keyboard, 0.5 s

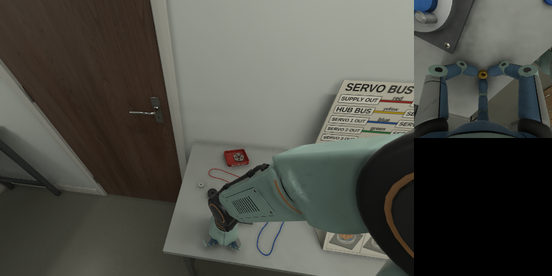R 51 625 186, 0 100 0, -10 0 -100, 21, tips 0 -19 133, 16 10 132, -16 9 132. Base. Camera 625, 0 66 75, 100 0 0

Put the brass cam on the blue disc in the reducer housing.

> f1 x21 thumb 0 5 -1 index -5 -3 -1 middle 5 -3 -1
